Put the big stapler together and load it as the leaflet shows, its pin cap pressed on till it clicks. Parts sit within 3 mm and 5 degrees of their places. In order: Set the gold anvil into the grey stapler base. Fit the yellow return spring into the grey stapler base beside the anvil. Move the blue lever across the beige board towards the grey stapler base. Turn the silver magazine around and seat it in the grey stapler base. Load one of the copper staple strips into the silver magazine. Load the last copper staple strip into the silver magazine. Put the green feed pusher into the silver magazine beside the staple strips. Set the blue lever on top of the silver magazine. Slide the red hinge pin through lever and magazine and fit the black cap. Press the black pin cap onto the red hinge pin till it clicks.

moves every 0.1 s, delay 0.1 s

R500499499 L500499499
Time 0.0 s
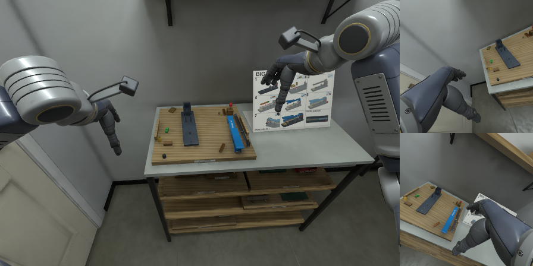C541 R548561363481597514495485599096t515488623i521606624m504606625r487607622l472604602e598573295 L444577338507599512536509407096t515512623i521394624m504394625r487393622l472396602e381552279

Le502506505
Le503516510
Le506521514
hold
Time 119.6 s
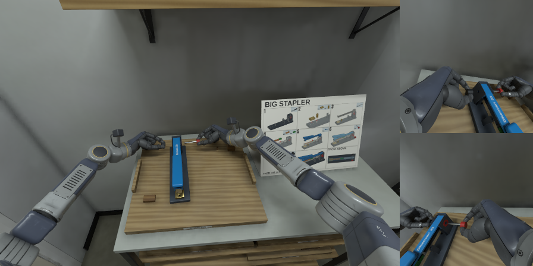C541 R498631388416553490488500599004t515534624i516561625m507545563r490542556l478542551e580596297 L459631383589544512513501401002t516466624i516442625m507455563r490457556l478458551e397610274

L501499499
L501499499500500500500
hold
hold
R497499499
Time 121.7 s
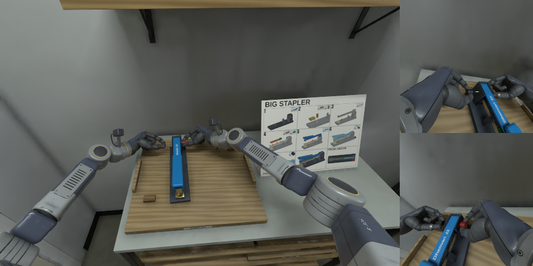C541 R483631386416554490488500599004t515534624i516561625m507545563r490542556l478542551e573595301 L459631383589544512513500401002t516466624i516442625m507455563r490457556l478458551e397610275

Lt500481493i503519493
L501499499
L504500500
L507500500
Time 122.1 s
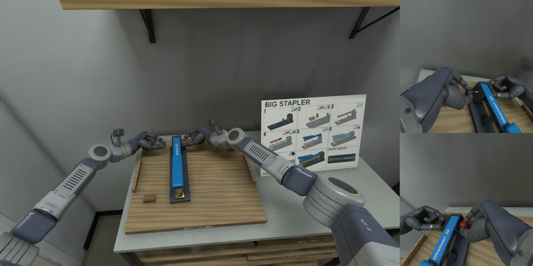C541 R483631386416554490488500599004t515534624i516561625m507545563r490542556l478542551e573595301 L460631383589544512513500401002t514466624i516442626m507455563r490457556l478458551e397610275

L508500501
L508500501t503483494i504518493
L507500500
L506500499
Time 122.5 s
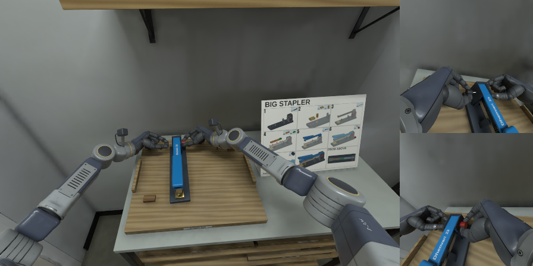C541 R483631386416553490488500599004t515534624i516561625m507545563r490542556l478542551e573595300 L463632384589544512513500401002t514466624i517442626m507455563r490457556l478458551e398610276

L505499499
L505499500
L505499499
L504499499t505484495i499517493
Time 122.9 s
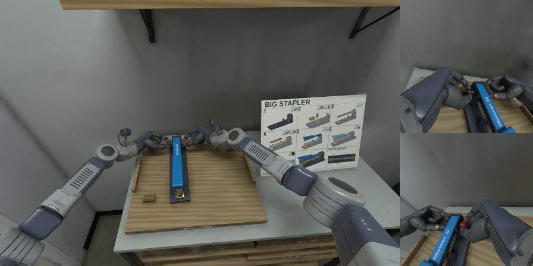C541 R483631386416553490488500599004t515534624i516561625m507545563r490542556l478542551e573595300 L465632384589544512513500401002t513465624i520442626m507455563r490457556l478458551e399610277

L503499499
hold
hold
Lt503483494i503516494
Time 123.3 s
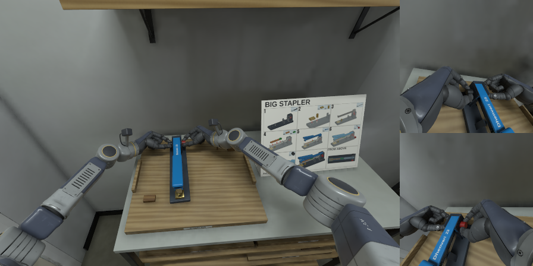C541 R483631386416553490488500599004t515534624i516561625m507545563r490542556l478542551e573595300 L466632384589544512513500401002t516466624i516442626m507455563r490457556l478458551e399610277

Lt502483494
hold
Rt501513496i502486495r500501499 Lt501487496i501512496
Rt501505499i501495499r500501500 Lt501496499i500504499
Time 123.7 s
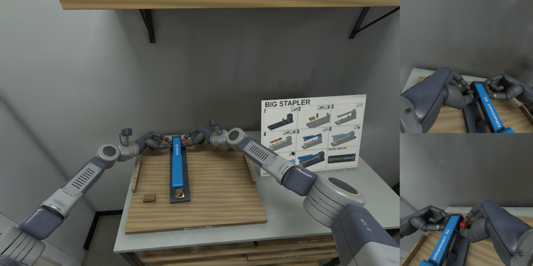C541 R483631386416553490488500599004t515534624i516561625m507545563r490542556l478542551e573595300 L466632384589544512513500401002t516466624i517442626m507455563r490457556l478458551e399610277

Rt500499500i500501500r500499500 Lt500501500i500499500
Rt500498500i500502500r500499500 Lt500502500i500498500
Rt500497500i500503500 Lt500503500i500497500
Rt500497500i500503500 Lt500504500i499496500
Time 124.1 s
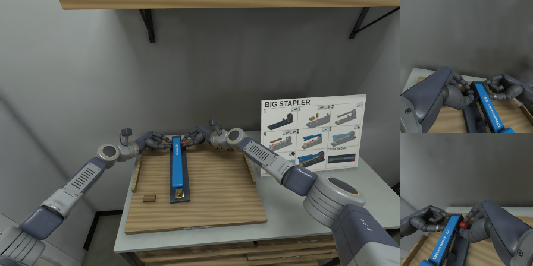C541 R483631386416553490488500599007t515531624i515563625m507545563r490542556l478542551e573595300 L466632384589544512513500401006t516468624i516439626m507455563r490457556l478458551e399610277

Ri500503500 Lt499506500i499494499m500501505r500502503l501502502
Ri499503500 Lt499503500m500501504r500501503l500501503
Lm500501508r500502506l501502506
Ri500502500 L501499499m500500504r500500504
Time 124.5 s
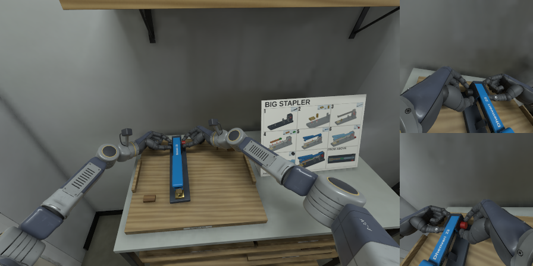C541 R483631386416553490488500599011t515529624i515565625m507545563r490542556l478542551e573595301 L466632384589544512513500401013t516473624i516434625m507456567r490458559l478460553e399610277

R502499499 L500499499m500499504r500501503l500500502
R508499500 L494499498m500500502r500500502l500500502e497498500
R514499499t500499500m500499502r500500502l500499501 L488499496m500500502r500500502
R512500495500502502500m500499506 L490499493500498501500m499500502r500500502
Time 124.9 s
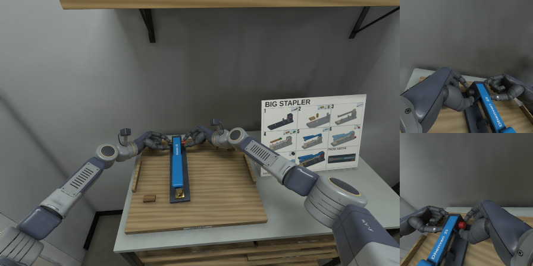C541 R485631386416553490488500599012t515529624i515567625m507545563r490542556l478542551e574595300 L464632384589544512513500401013t515473624i516433625m507456572r490459563l478460557e399609277

R507500490500505503500t501498500r500499506l500498505 L496498490500495502500m499500502r500500502l501500501
R504500488500506503500m500500506r500499504l500499504 L500498488500494502500l501500501
R502500488500506504500m500501504e512500494 L502498487500494501500r500501501
R500501489500505504500m500501504r500500502l501500502 L504499489500495501500m500500501r500501501
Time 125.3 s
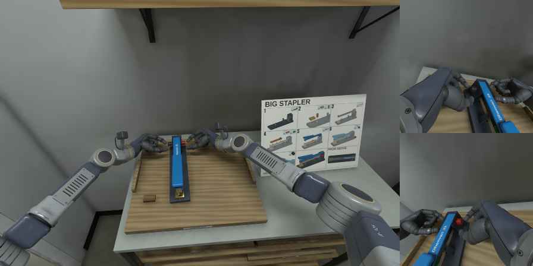C541 R488631383413550496495500600013t515527624i515567625m507544569r490540561l478540556e580596297 L462631380587546518520500402013t515473624i516433625m506456573r490459565l479461559e395608272

R498500491500504503500m500500502r500500502 L505499491500496501500
R497500494m499500502r500500502 L506499495e493490503
R496499497r500500502l500500502 L505499498
R495499497m500500502r500500502 L506500499
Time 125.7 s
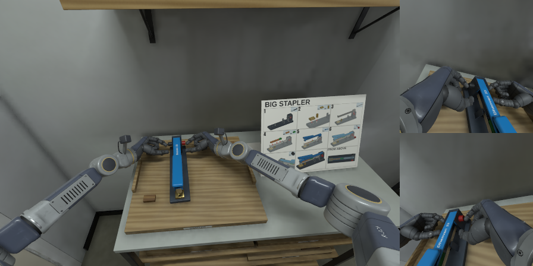C541 R487632381412547500500500600014t515527624i515567625m506544572r490540564l479540557e583596296 L463632378586547522525500403013t515473624i516433625m506457574r490460566l479461559e391604271

R494500496r500500502 L508500498
R492500495i500500501l500500501 L510500497
R489500494 L512500497i500500501
R488500494 L514501497
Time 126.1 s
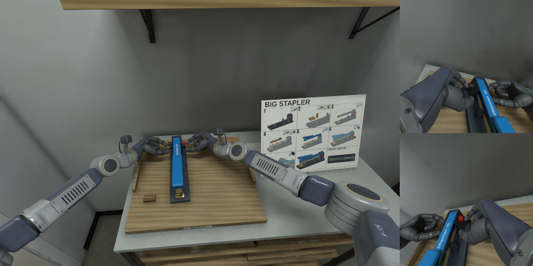C541 R487631381412547502502499600013t515527624i515567625m507544574r490540566l478539559e583595297 L464631378585547524526501404013t515473624i515433625m506457574r490460566l479461559e390603271

R486501493 L515501498
R485501492 L516501497
L516502497i500500501
R484501492
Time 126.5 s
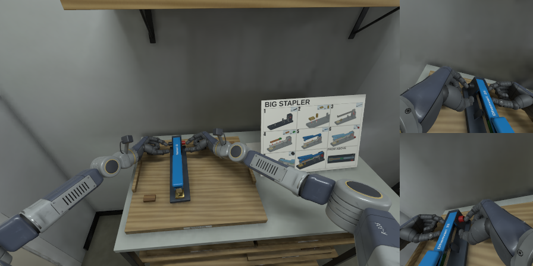C541 R486631381412547503503499600013t515527624i515566625m507544574r490540566l478539559e583593298 L464631378585547525528501404013t515473624i515433625m506457574r490460566l479461559e390602272

R485501492
R488501493 L513501497
R492500494 L509501498
R495500496i501501501 L505501498
R499500497 L502501498
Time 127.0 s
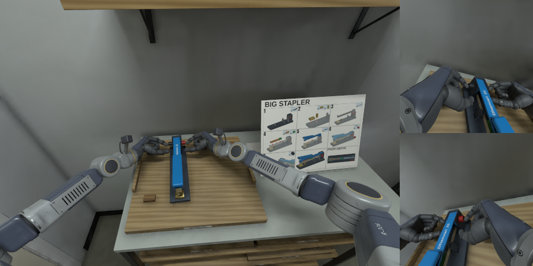C541 R486631381412547502502499600013t515527624i515567625m507544574r490540566l478539559e583594297 L464631378585547524527501404013t515473624i515433626m506457574r490460566l479461559e390603271

R502500498 L499501498i501500501
R504499499 L496499499
R504499499 L496499499i500501500
R503498499i499499499 L498499498e499498502
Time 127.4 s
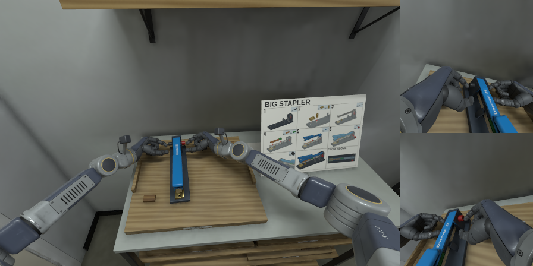C541 R487632381412547500500500600014t515527624i516568626m507544574r490540566l478539559e583596295 L463632377586547522525500403013t515473624i516433627m506456574r490460566l479461559e391604270

R502498499 Li499500499e498496503
hold
L501499499
hold
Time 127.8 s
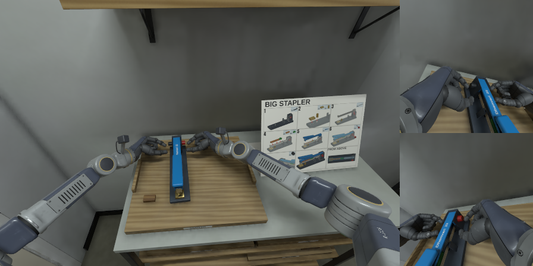C541 R488631381412547500500500600013t515527624i515566625m507544574r490540566l478539559e583596295 L462632377586547522525500403013t515473624i515434626m506456574r490460566l479461559e390604270

R501498498500500499500t500497500i500503500 L500498499500500501500t500503500i500497500
R504491498500499497500 L498492497499501503500
R507483497500498495500t500496500i500505500 L495484495499502506500t500504500i500496500
R511479494501498492500t500489500i500511500 L491478492499502508500t500511500i500489500
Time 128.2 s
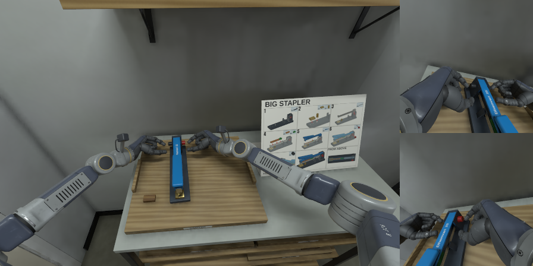C541 R489629381413549499499500600017t515524624i515569625m507544574r490540566l478539559e585594296 L461629377584549521524500403016t515475624i515431626m506456574r490460566l479461559e389601271

R514477490501497489500e516448509 L489476488498502510500
R518475487501497487500 L487475483497503513500
R520474485500496486500 L486474480497504514500
R520475484500496485500 L486475480497504514500
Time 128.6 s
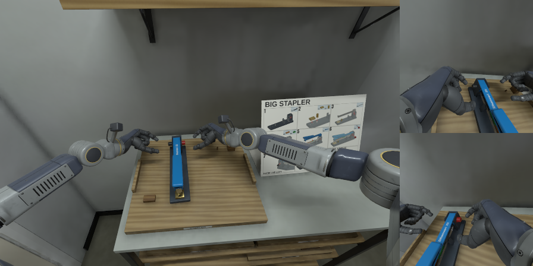C541 R496620376423564497495499600032t515515624i515579625m507544574r490540566l478539559e591572300 L455620371575564516520500402031t515485624i515421626m506456574r490460566l479461559e381587270

R519476484501496486500 L487476480497504514500
R517479485501497488500 L489479482498504512500e492467495
R514482488501497490500e502469493 L491482485499503510500
R510486490501497492500e501477494 L493486489499502508500
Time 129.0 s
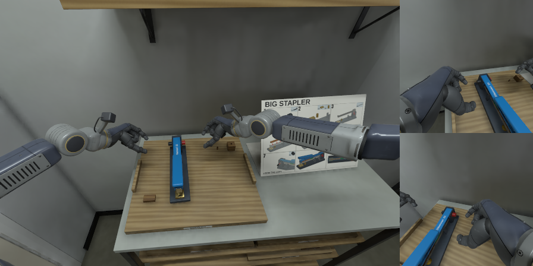C541 R504611370437578494490500599033t515514624i515579625m507544574r490540566l478539559e595551297 L449611363563577510515500401032t515486624i515421626m506456574r490460566l479461559e376572267

R508490493500498494500e502487495 L495489492499502506500
R505494496e501496498 L498494495
Re501502500
hold
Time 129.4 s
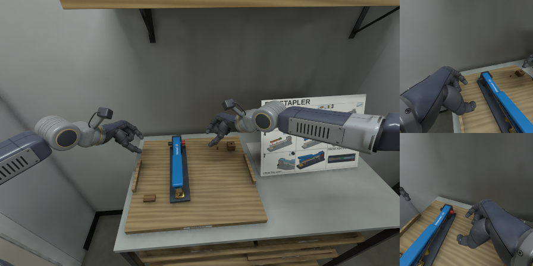C541 R507607368443582493488500599033t515514624i515579625m507544574r490540566l478539559e596543295 L447607360557582508513500401032t515486624i515421626m506456574r490460566l479461559e375565265

R500500499
hold
hold
hold
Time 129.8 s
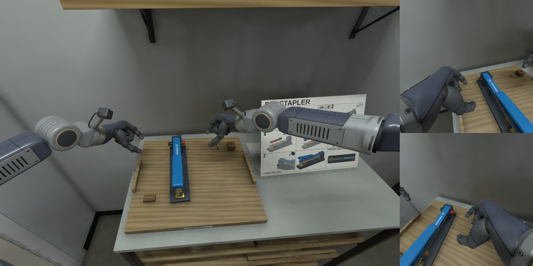C541 R507608368443582493487500599033t515514624i515579625m507544574r490540566l478539559e596544295 L447608360557582507513500401032t515486624i515421626m506456574r490460566l479461559e375565265

hold
hold
hold
hold
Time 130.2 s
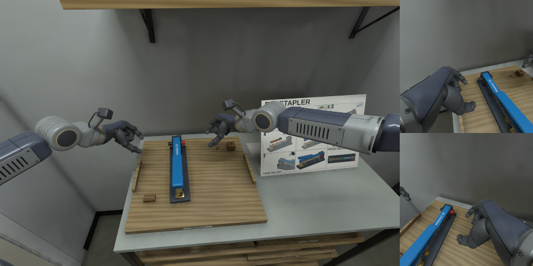C541 R507608368443582493487500599033t515514624i515579625m507544574r490540566l478539559e596544295 L447608360557582508513500401032t515486624i515421626m506456574r490460566l479461559e375565265

done
